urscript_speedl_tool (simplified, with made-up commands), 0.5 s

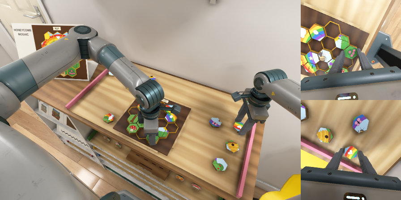R 356 646 395, 0 100 0, 11 0 99, 56. L -19 640 350, 0 100 0, 1 0 -100, 45. Base. Camera 674, -3 76 65, 100 4 0

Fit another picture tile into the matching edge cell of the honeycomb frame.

right: speedl(in_tool([0.001, 0.000, -0.013, 0.00, 0.00, 0.00]), a=5)
right: rq_move(186)
left: speedl(in_tool([-0.001, -0.001, -0.011, 0.00, 0.00, -0.01]), a=5)
left: rq_move(144)
set_base([0.000, 0.000, 0.000])
